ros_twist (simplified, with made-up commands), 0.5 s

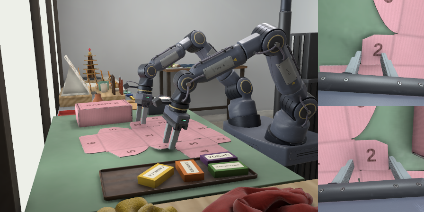R 607 -157 26, 21 13 -97, -1 -99 -13, 76. L 605 175 25, 22 -13 -97, 2 -99 14, 42. Base. Camera 985 1123 377, -34 -92 -21, -94 35 -2

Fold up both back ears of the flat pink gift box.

right_twist: {linear: {x: 0.000, y: 0.009, z: 0.036}, angular: {x: 0.08, y: -0.07, z: -0.04}}
right_gripper: {position: 0.075}
left_twist: {linear: {x: 0.000, y: -0.010, z: 0.034}, angular: {x: -0.07, y: -0.07, z: 0.04}}
left_gripper: {position: 0.041}
cmd_vel: {linear: {x: 0.000, y: 0.000}, angular: {z: 0.000}}
